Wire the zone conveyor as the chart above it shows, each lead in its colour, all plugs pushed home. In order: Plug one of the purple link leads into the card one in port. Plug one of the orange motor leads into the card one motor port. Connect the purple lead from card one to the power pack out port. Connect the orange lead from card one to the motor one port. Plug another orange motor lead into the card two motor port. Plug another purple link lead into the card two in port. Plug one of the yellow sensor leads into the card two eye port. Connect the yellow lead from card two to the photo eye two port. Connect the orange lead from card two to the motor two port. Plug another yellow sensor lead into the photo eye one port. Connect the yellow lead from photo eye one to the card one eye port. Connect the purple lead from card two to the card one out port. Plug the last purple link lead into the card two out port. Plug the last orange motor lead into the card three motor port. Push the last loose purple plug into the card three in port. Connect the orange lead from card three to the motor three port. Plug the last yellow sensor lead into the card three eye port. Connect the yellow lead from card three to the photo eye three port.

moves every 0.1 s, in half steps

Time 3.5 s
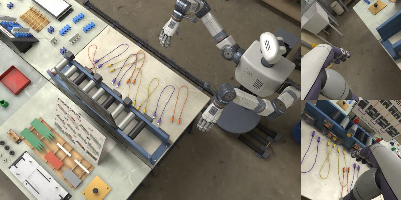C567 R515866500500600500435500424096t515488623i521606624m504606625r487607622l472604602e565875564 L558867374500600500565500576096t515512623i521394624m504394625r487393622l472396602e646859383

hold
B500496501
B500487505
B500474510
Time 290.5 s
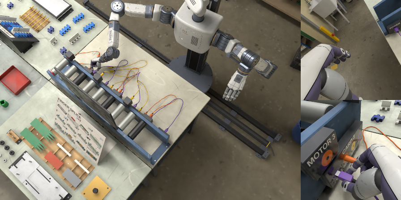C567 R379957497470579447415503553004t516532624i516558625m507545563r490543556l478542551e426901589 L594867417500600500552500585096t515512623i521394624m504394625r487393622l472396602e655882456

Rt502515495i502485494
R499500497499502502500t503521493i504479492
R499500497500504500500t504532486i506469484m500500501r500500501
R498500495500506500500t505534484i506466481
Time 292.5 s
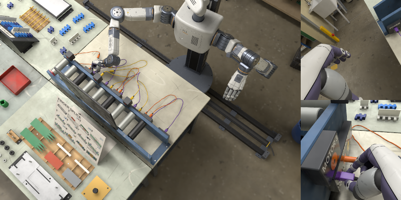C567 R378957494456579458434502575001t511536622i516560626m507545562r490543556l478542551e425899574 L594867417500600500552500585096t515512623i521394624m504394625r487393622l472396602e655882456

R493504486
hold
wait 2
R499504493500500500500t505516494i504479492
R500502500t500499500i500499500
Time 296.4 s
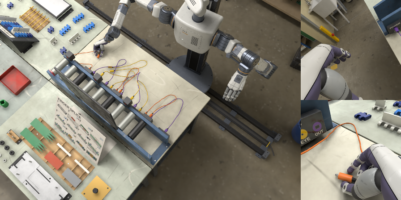C567 R382968537484580442404500527010t516529625i516565626m506543574r490541565l479539559e446916634 L594867417500600500552500585096t515512623i521394624m504394625r487393622l472396602e655882456

Rt499506500i500494500
Rt499506500i501493500
Rt499501499
Rt499506498i501494498m500500499
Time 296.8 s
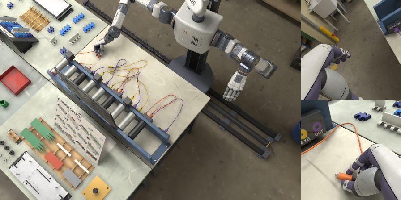C567 R382967538484579442404500527003t517533626i516559627m506543574r490541565l479539559e446916635 L594867417500600500552500585096t515512623i521394624m504394625r487393622l472396602e655882456

Rt499510496i501491496m500500497r500500498l500500498
Rt500514495i502488495r500500497
Rm500500497l501500497
Rt500513496m500500497r500500497
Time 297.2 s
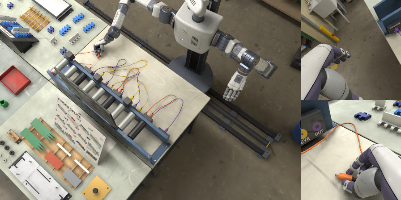C567 R382968537484580442404500527002t517534624i517558626m506543571r490541563l479540557e446916634 L594867417500600500552500585096t515512623i521394624m504394625r487393622l472396602e655882456

Ri501488496m500500497r500500497l501501498
Rt500515496i501486495m500500497l500501498
R499504502t501521493i503480492m500500497r500500497l500500498
R499508502t502522492i504479491m500500497l500500498
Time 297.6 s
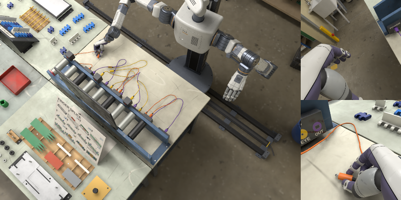C567 R382968537484580442404500527002t516534624i516558626m506544568r490541560l479540554e446916635 L594867417500600500552500585096t515512623i521394624m504394625r487393622l472396602e655882456

Rm500500497r500501497l500501498
R500506500i503478491m500500497l500501498
hold
R500504500m500501498r499501499l500501499
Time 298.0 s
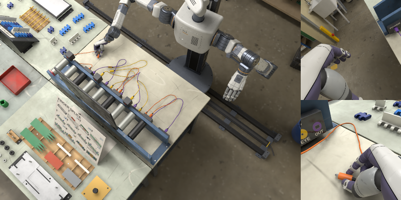C567 R382968537483579442404500527001t517534624i516558626m506544564r490541557l478541552e446916634 L594867417500600500552500585096t515512623i521394624m504394625r487393622l472396602e655882456

R499502502
R499498502
R500486500
R501472494500502500500t501516495i503485494r500501499
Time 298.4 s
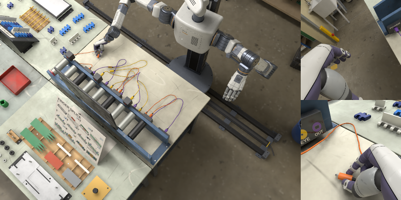C567 R382967538484580442404500527002t517534624i516558626m506545563r490542556l478542551e446916635 L594867417500600500552500585096t515512623i521394624m504394625r487393622l472396602e655882456

R504454473500510500500t500510497i502490496
R509440449501520498500
R512438422501530498500t500512496i501488496
R514442405503536499500t501514495i502486495
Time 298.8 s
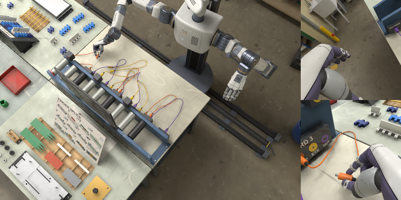C567 R383955528477580445408501540002t516534624i516559626m506545563r490543556l478542551e438911625 L594867417500600500552500585096t515512623i521394624m504394625r487393622l472396602e655882456

R512442400502538501500t501516495i502484494e436432364
R511444401502538501500t501518494i503481493
R507446406502534501500t502519493i504479492
R501460414503526499500t502517494i503482493
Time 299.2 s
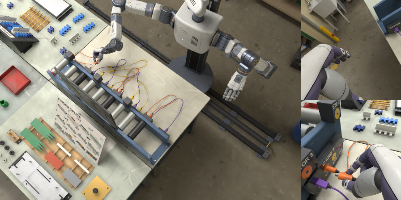C567 R385944508463580454422500563002t516535624i516558626m506545563r490543556l478542551e427897596 L594867417500600500552500585096t515512623i521394624m504394625r487393622l472396602e655882456

R491476438501516498500t502519493i503480492
R486492465t502517494i501482493
R489498486t502520493i503480492
Rt501513496i502486495
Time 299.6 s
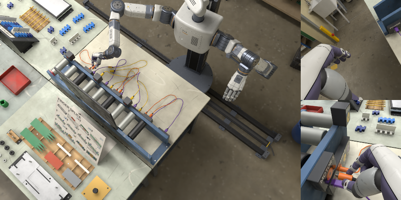C567 R383941498460581457427500568002t516535624i516558626m506545562r490543556l478542551e426894583 L593867417500600500552500585096t515512623i521394624m504394625r487393622l472396602e655882456

Rt501510497i502489496
R500500500
R498500499
R497500496
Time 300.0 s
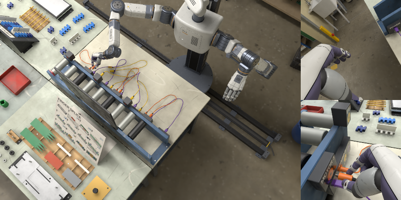C567 R382940498460581457427500568002t516534625i516558626m506545562r490543556l478542551e426894583 L594867417500600500552500585096t515512623i521394624m504394625r487393622l472396602e655882456

R495500491
R494500489500502500500
R494500490
R493500492
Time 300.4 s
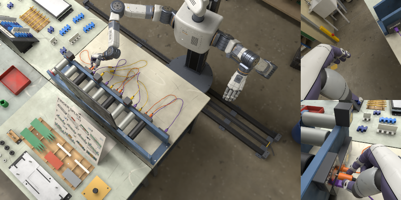C567 R381940496460581457427500569002t516534625i516558626m506545562r490543556l478542551e426893581 L594867417500600500552500585096t515512623i521394624m504394625r487393622l472396602e655882456

R493500492
hold
Rt503513496i502487495
Rt503515495i502485494
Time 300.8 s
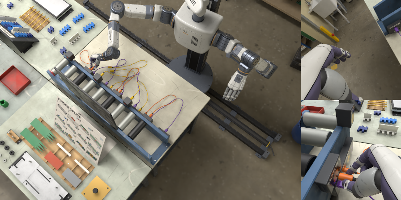C567 R381940496460581457428500569002t515534624i516558626m506545563r490543556l478542551e426893580 L594867417500600500552500585096t515512623i521394624m504394625r487393622l472396602e655882456

Rt504517495i503483494
Rt504522492i504478491
R497500496500502500500t505529488i506472487
R498502495t505529487i506470485
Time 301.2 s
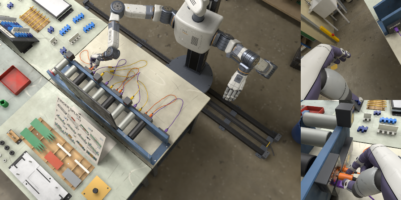C567 R381940496460581457428500569001t516535624i517558626m506545563r490543556l478542551e426893580 L594867417500600500552500585096t515512623i521394624m504394625r487393622l472396602e655882456

R499502493500502500500
R496502494500502500500
R496502494500504500500
R495502491
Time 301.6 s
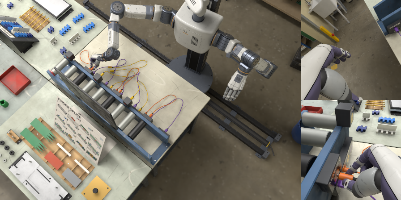C567 R381940495459581458429500571001t515536624i516558626m506545563r490543556l478542551e426893578 L594867417500600500552500585096t515512623i521394624m504394625r487393622l472396602e655882456

R495504491499502502500
R495504491499502502500
R495502491500502500500
R494502489500502500500
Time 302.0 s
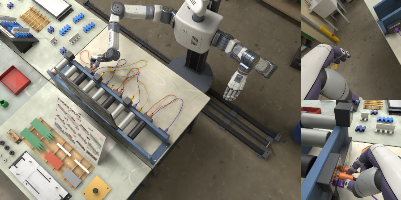C567 R381940495458581459431500572001t515536624i516558626m506545563r490543556l478542551e426893577 L594867417500600500552500585096t515512623i521394624m504394625r487393622l472396602e655882456

hold
hold
hold
R493504492t508534483i508464480
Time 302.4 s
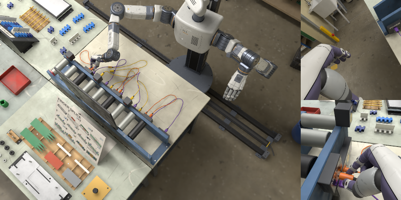C567 R380940495457581460432500573001t515536624i516558626m506545563r490543556l478542551e426893576 L594867417500600500552500585096t515512623i521394624m504394625r487393622l472396602e655882456

R493504492500500500500t508536481i508463478
R492504489500502500500
hold
R493506488499502502500
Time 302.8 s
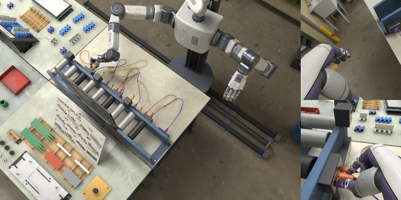C567 R380940494457581461433500574000t515536624i516558626m506545563r490543556l478542551e426893575 L594867417500600500552500585096t515512623i521394624m504394625r487393622l472396602e655882456

R491506487497504501500
hold
R492504485500502500500
R493506488
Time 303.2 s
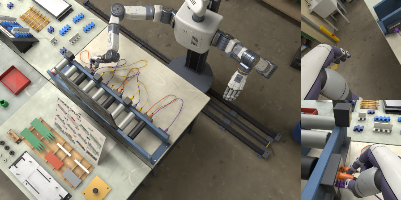C567 R380940494456581461434500575000t515537624i516559626m506545563r490543556l478542551e426893574 L594867417500600500552500585096t515512623i521394624m504394625r487393622l472396602e655882456

R493504488500502500500
R493506488
R491506487
R491506487
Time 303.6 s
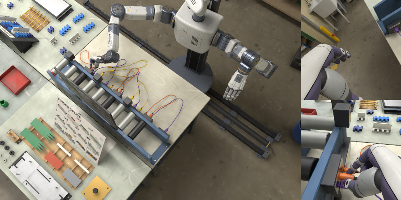C567 R380940494455581462435500576000t514537624i516559626m506545563r490543556l478542551e427893573 L594867417500600500552500585096t515512623i521394624m504394625r487393622l472396602e655882456

Rt510535482
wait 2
R496504494t506518493i504479492
R498502499t499500500i500499500
R498500499500500500500t499498500i499502500
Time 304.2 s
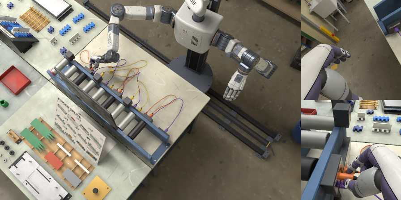C567 R380940494455581462435500576000t515537624i517560626m506545563r490543556l478542551e426893573 L594867417500600500552500585096t515512623i521394624m504394625r487393622l472396602e655882456

R499498497t499496500i498504500
R504490502t501494500i499505499m500500502r500499502l500499501
R510478511m500497504r500497503l501498505e502486514
R525466532499496502500t501497500i499501499m500499507r500498506l500499503
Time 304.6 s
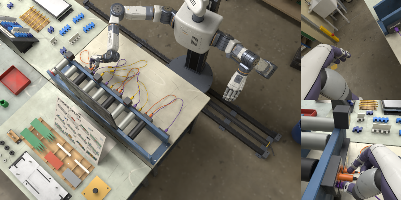C567 R381938494455581462435500576009t514531624i515565626m507544565r490541558l478541553e427891575 L594867417500600500552500585096t515512623i521394624m504394625r487393622l472396602e655882456

R541462550499490502500i500499500m500500504r500499504l501499505
R560470566499484502500m500500503l501499504
R572484573499480502500t501499501m500500502r500500502
R583498568500480500500m500500502r500500502l500500502
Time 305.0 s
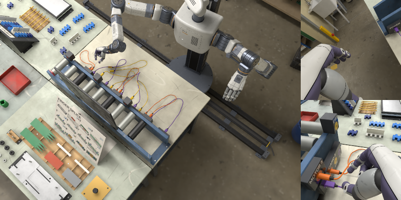C567 R390932505457580458429499570009t514530624i515565626m507543569r490540562l479540558e427893592 L594867417500600500552500585096t515512623i521394624m504394625r487393622l472396602e655882456

R593508555502484496500m500500502r500500502l500500502
R598516540504488495500m500500502r500500502
R602522528506492496500m500500502r500500502e502498510
R603526524506494496500m500500502r500500502
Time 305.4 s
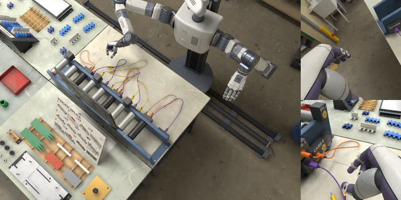C567 R413935517464581455421499562010t515529625i515565626m507543572r490540565l479539560e429896601 L594867417500600500552500585096t515512623i521394624m504394625r487393622l472396602e655882456

R604524523507494494500
R603526522505494494500m499501502
R590526516505494494500
R552516507m500501501
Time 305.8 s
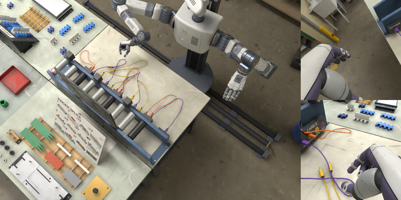C567 R432939521468584456419500559010t515529625i515565626m506543574r490540566l479539560e428894596 L594867417500600500552500585096t515512623i521394624m504394625r487393622l472396602e655882456

R520506500
hold
hold
hold
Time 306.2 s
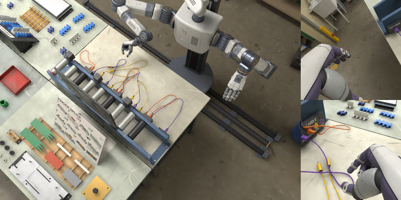C567 R437940521469585456418500558010t515529625i515565626m507544574r490540566l479539560e427894594 L593867417500600500552500585096t515512623i521394624m504394625r487393622l472396602e655882456

R502500496502498501500 B500500499
R502500492 B500500496
R503500488500498500500 B500500493
R505500485498496499500 B500500491
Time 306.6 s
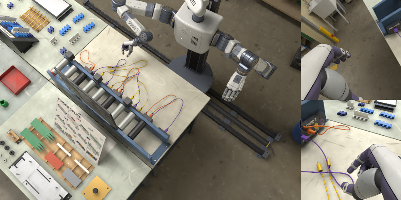C567 R437940521469585457418499558010t515529625i515565626m507544574r490540566l479539560e428893594 L592867417500600500553500585096t515512623i521394624m504394625r487393622l472396602e654882455

R507500479500494500500 B500500489
R507500475500494500500 B500500487
R508500471500494500500 B500500485
R511500468500494500500 B500500483
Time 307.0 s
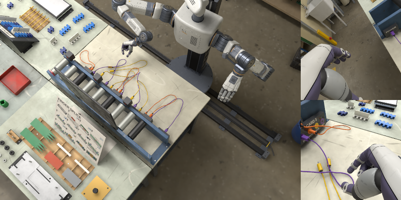C567 R437940521469585457418500557010t515529625i515565626m507544574r490540566l479539560e428891594 L587867416500600500556500583096t515512623i521394624m504394625r487393622l472396602e649882452

R512500466500492500500e500482463 B500500481
R512500464500492500500 B500500479
R514500463500490500500 B500500478
R515502459500490500500 B500500478
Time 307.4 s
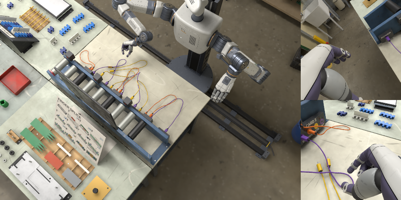C567 R437940521469585457418500558010t515529625i515565626m507544574r490540566l479539560e430888595 L577867415500600500561500579096t515512623i521394624m504394625r487393622l472396602e642882447

R514500458500490500500 B500500477
R513500458500490500500 B500500477
R515500458500490500500 B500500477
R516500459500492500500 B500500478
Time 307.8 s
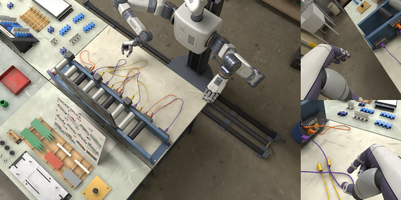C567 R437941521469585457418499557010t515529625i515565626m507544574r490540566l479539560e431886595 L567867414500600500566500575096t515512623i521394624m504394625r487393622l472396602e634882442

R515500460500492500500 B500500478
R513500462500492500500 B500500479
R512500466498492500500 B500500480
R511500468498492500500 B500500482
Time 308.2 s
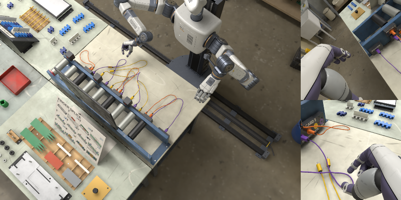C567 R437941521469585457419499558010t515529625i515565626m507544574r490540566l479539560e433885596 L556867415500600500571500570096t515512623i521394624m504394625r487393622l472396602e625882438

R510500469500492500500e503488472 B500500484
R509500473500494500500 B500500485
R508498477500496500500 B500500487
R507500483500496500500 B500500490
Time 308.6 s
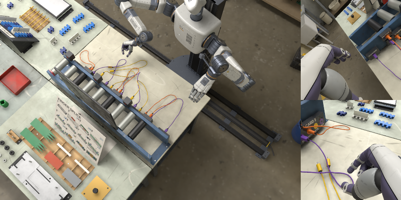C567 R437941522469585457419500558010t515529625i515565626m507544574r490540566l479539560e435883597 L550867415500600500574500567096t515512623i521394624m504394625r487393622l472396602e620882435

R504500486500496500500 B500500493
R503500490 B500500495
hold
hold
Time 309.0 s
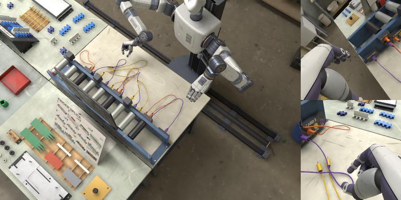C567 R437941521469585457418499558010t515529625i515565626m507544574r490540566l479539560e436883597 L547867416500600500576500565096t515512623i521394624m504394625r487393622l472396602e617882434

R502500500
R512504498504500499500e504484486
R529510496509498495500e510468471
R552516491513496490500e518452452
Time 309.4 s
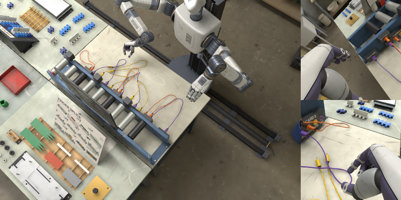C567 R441942521471587460418499557010t515529625i515565626m507544574r490540566l479539560e437880594 L547867416500600500576500565096t515512623i521394624m504394625r487393622l472396602e618882434

R572522487520496484500e521458432
R580526486524496483500e529458419
R582528487524494483500e529470417
R580534488522494485500e523494420
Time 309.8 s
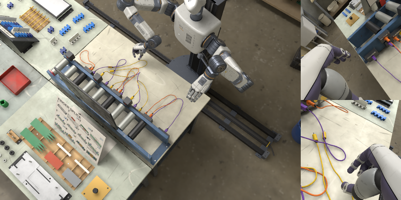C567 R457947519482594473416499554010t515529625i515565626m507544574r490540566l479539560e442871578 L547867416500600500576500565096t515512623i521394624m504394625r487393622l472396602e618882434

R574540490518496488500e526498421
R561550494511498491500e529496429
R547554496e520508442
R532546500502500498500e510520457
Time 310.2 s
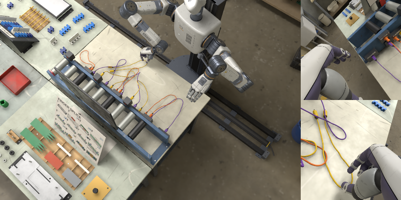C567 R470958518488597481415500553010t515529625i515565626m507544574r490540566l479539560e448872562 L547867416500600500576500565096t515512623i521394624m504394625r487393622l472396602e617882434

R520532501
R508516501
R502506500
hold
R500500500
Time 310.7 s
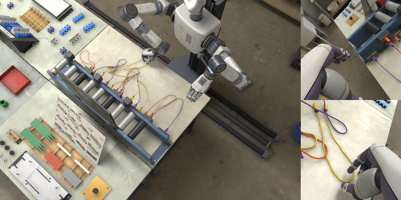C567 R473962518488598481415500553010t515529625i515565626m507544574r490540566l479539560e448875558 L547867416500600500576500565096t515512623i521394624m504394625r487393622l472396602e617882434

R500502500
R500510500500498498500
R500520498
R500526498
